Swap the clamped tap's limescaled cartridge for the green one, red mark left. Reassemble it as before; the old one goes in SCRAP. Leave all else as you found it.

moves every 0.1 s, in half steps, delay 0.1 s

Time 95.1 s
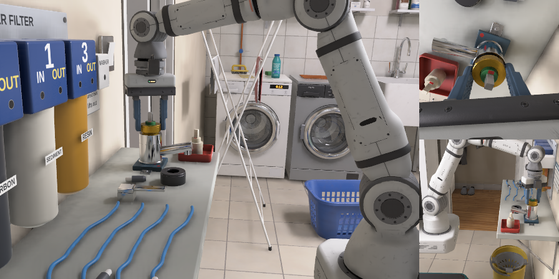C514 R468553479500600500406500467048e555481447

R500500500500544500500
R500500500500584500500
R500500500500604500500
R500500500500606500500
R500500500500606500500
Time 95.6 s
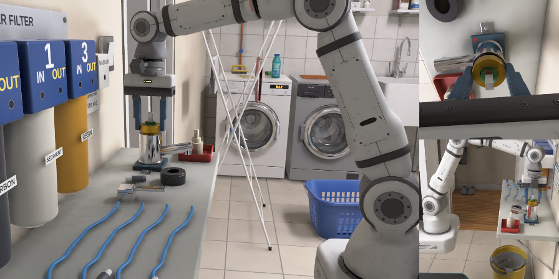C514 R468553479500600500402500517048e555481447

R500500500500608500500
R500500500500608500500
R500500500500608500500
R500500500500608500500
R500502500500606500500
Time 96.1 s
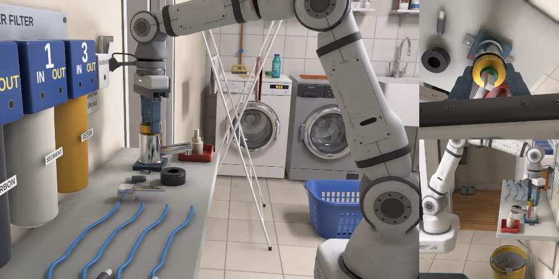C514 R468553479500600500460500592048e555481447

R499502502500606500500
R499502502500608500500
R499502502500608500500
R499502502500608500500
R499502502500608500500
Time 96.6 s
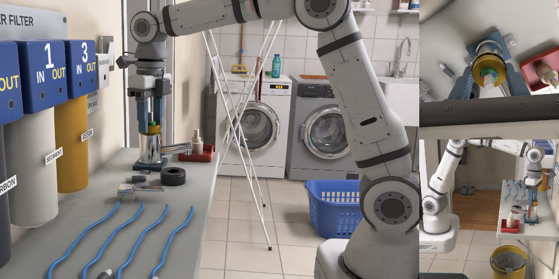C514 R468553479500600500554500584048e555481447

R499502502500606500500
R499502502500606500500
R499502502500608500500
R499502502500608500500
R499504502500600500500
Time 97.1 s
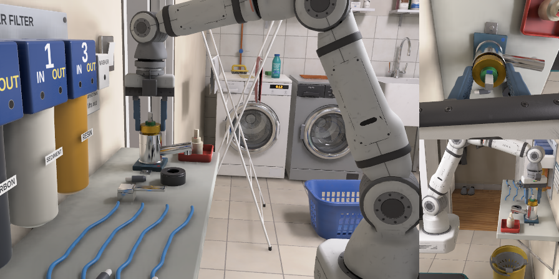C514 R468553479500600500600500491048e555481447

R499504502500564500500
hold
hold
hold
R499500502500500500510
R499498502500492500509
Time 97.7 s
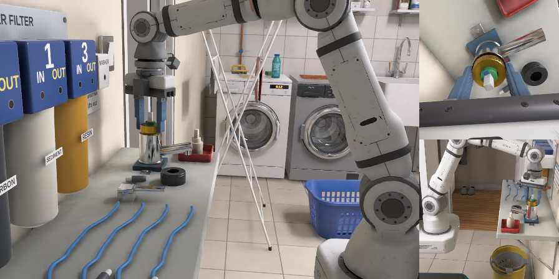C514 R468553479500600500589500454048e555481447

R499498502500456500500
R499498502500416500500
R500500500500396500500
R500500500500392500500
R502500501500392500500
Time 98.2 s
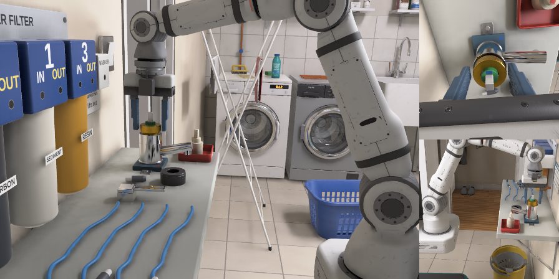C514 R468553479500600500600500503057e555481447

R502500501500392500500
R501500498500394500500
R501500498500394500500
R500500500500392500500
R500498500500392500500
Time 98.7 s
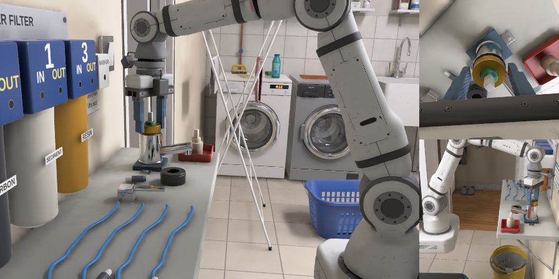C514 R468553479500600500552500585057e555481447

R500500500500394500500
R500500500500394500500
R500500500500392500500
R500500500500392500500
R500498500500394500500
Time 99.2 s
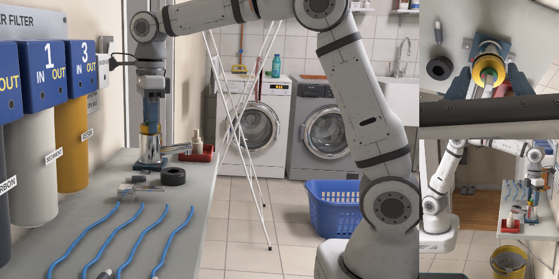C514 R468553479500600500458500591057e555481447

R500498500501394503500
R500500500499392502500
R502500501500392500500
R499500502500394500500
R500500500502400501500
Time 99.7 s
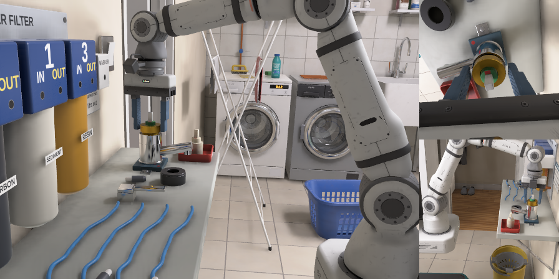C514 R468553479500600500400500505057e555481447

R500500500500436500500
R501500498500476500500
hold
R500498500500500500460
R500498500500500500460
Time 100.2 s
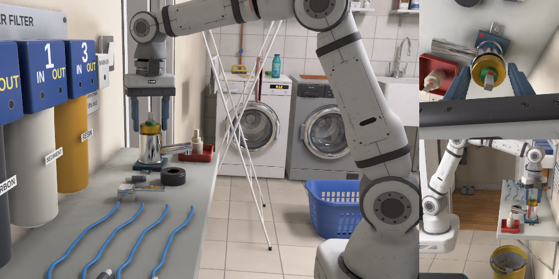C514 R468553479500600500406500467057e555481447

R500500500500500500460
R500500500500502500460
R500500500500508500490
R500500500500542500490
R500500500500580500490
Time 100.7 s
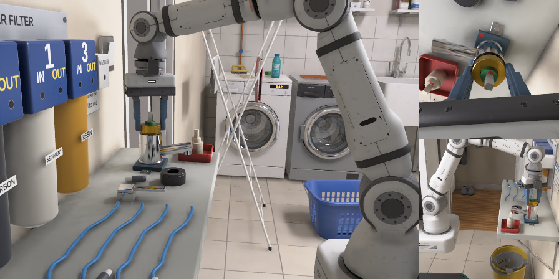C514 R468553479500600500405500469048e555481447

R500500500500600500500
R500500500500604500500
R500500500500606500500
R500500500500606500500
R498500499500604500500
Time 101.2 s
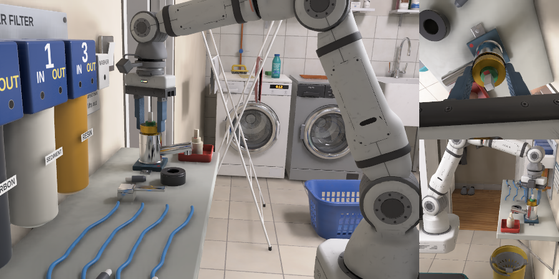C514 R468553479500600500414500552048e555481447

R498500499500604500500
R498500499500604500500
R498500499500604500500
R498500499500604500500
R497500501500604500500
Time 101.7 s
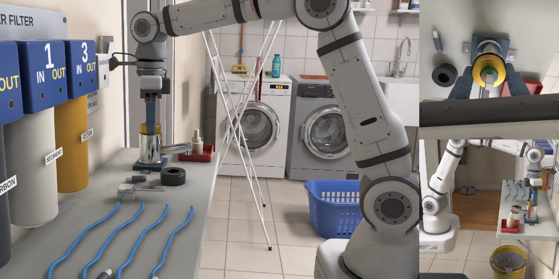C514 R468553479500600500493500600048e555481447

R497500501500604500500
R497500501500600500500
R499500502500580500500
R499500502500558500500
R499500502500546500500
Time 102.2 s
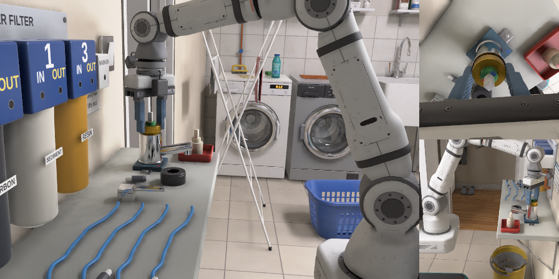C514 R468553479500600500573500568048e555481447

R499500502500542500500
R499500502500542500500
R499500502500542500500
R499500502500542500500
R499500502500542500500
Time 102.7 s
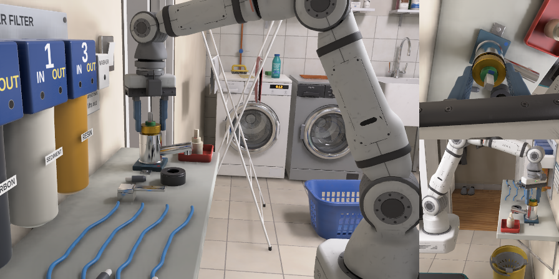C514 R468553479500600500594500535048e555481447

R500500500500496500500
R501500498500480500500
hold
hold
hold
R501500498500498500517
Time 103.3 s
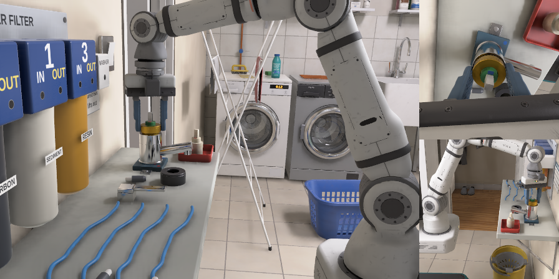C514 R468553479500600500596500529048e555481447

hold
hold
hold
R499498502
R500488500
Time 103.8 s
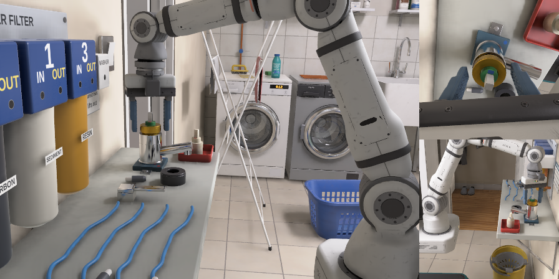C514 R468553479500600500596500529065e555481447

R500474500500500500510
R506462496501494503500
R510458489503486505500
R520478477508470509500
R528508465513454513500
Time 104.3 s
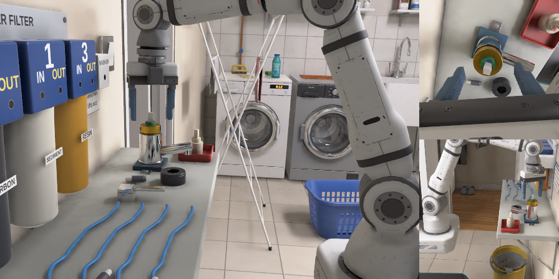C514 R469546477497600502593502536075e558479446

R535526457513444517500
R538530454515440520500
R539532452515438520500
R540534450515438518500
R540532450515440518500
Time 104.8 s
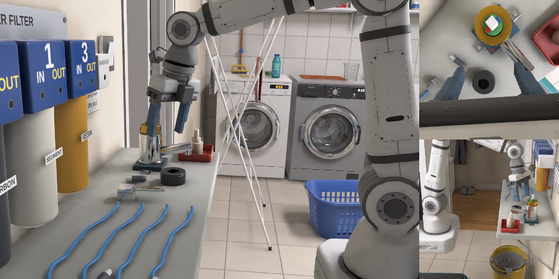C514 R479553465478597509561507579075e578473437

R538532449515440518500
R534530454513444517500
R527528463512452515500
R514526475508470509500
R499528489503486503500
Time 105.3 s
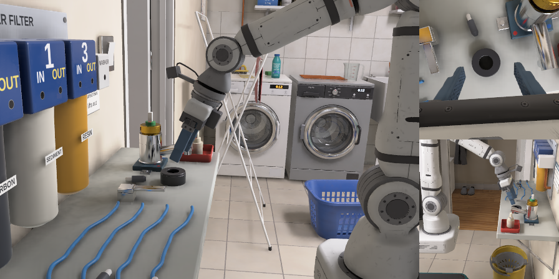C514 R488561453459591506514500599075e596471433

R492520497
R496508501
hold
hold
R496508501
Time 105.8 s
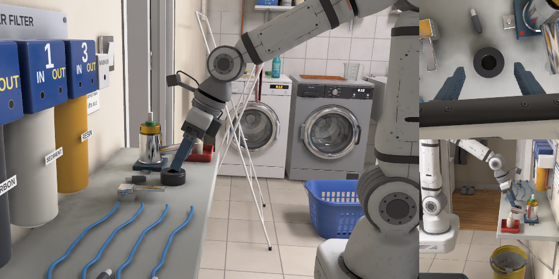C514 R487564453459591505512500599075e594471433

R491520501
R485532501
R481538500
R483534501
R489526503
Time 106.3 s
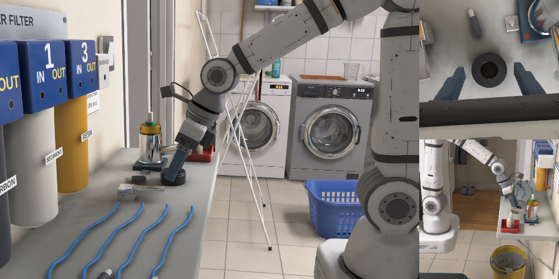C514 R484571453460591505512500599075e589472434

R496512501
R498504499
hold
R500500500499500502460
R500498500499500502460
